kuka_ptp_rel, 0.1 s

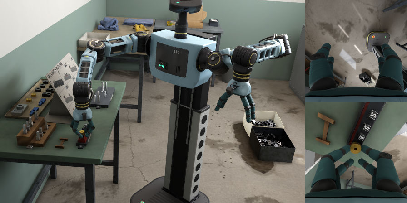R joints 89 22 -109 65 -83 71 69, 570 -140 70, 0 0 -100, -89 45 0, 20, tips 19 -19 131, 19 17 131, -19 13 129, -19 -13 129. L joints 33 120 -25 111 -62 91 -84, 329 473 318, 0 0 -100, 0 -100 0, 112, tips 19 66 131, 19 -66 131, -19 -66 131, -19 66 131. Torso joints 761. Base. Camera 1428 949 867, -71 -57 -41, -64 76 5

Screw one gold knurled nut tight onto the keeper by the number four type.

R: PTP_REL {A1 0.06, A2 0.13, A3 -0.14, A4 -0.80, A5 0.48, A6 0.02, A7 12.23}
R: GRIP(4.2)
L: PTP_REL {A1 0.07, A2 0.05, A3 -0.06, A4 0.06, A5 0.02, A6 -0.02, A7 0.00}
